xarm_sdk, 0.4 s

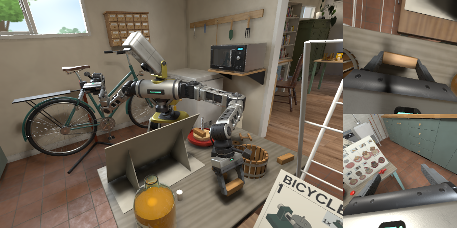R 304 -337 294, 85 34 -41, 35 -93 -3, 110. L 546 477 62, 25 27 -93, 74 -67 0, 81. Base. Camera 1074 446 570, -87 -32 -39, -32 95 -6
right.set_servo_cartesian([304.4, -337.3, 294.5, -175.4, -65.7, 16.5])
right.set_gripper_position(850)
left.set_servo_cartesian([545.9, 477.2, 61.6, -179.9, -21.6, 47.8])
left.set_gripper_position(625)
base.move(0.0, 0.0, 0.0)

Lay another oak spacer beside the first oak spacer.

right.set_servo_cartesian([304.3, -337.2, 294.5, -175.4, -65.7, 16.6])
left.set_servo_cartesian([521.6, 462.4, 115.3, -180.1, -20.6, 30.5])
left.set_gripper_position(462)
